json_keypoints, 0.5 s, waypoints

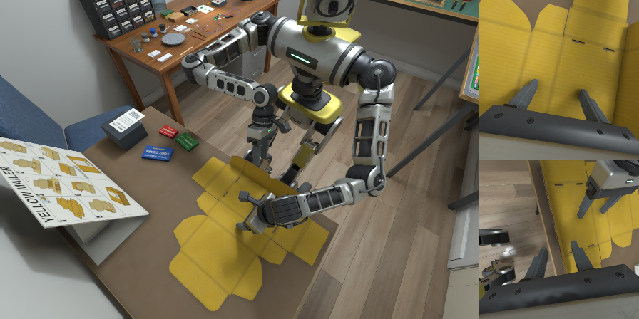R 380 83 98, 33 31 -89, 92 11 38, 45. L 529 170 19, 9 -45 -89, -99 -14 -3, 79. Base. Camera 724 314 691, -41 -39 -83, -70 72 1
{"right": {"points": [340.1, 46.1, 204.8, 349.8, 79.0, 85.4, 409.4, 86.3, 109.8]}, "left": {"points": [518.9, 224.8, 125.2, 479.9, 163.5, 17.5, 578.3, 177.1, 20.1]}, "base": [0.0, 0.0, 0.000]}

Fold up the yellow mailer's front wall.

{"right": {"points": [345.9, 53.2, 186.7, 356.3, 85.1, 67.0, 415.7, 92.7, 91.8]}, "left": {"points": [516.5, 222.9, 115.3, 478.0, 162.8, 6.7, 577.1, 176.3, 10.1]}}
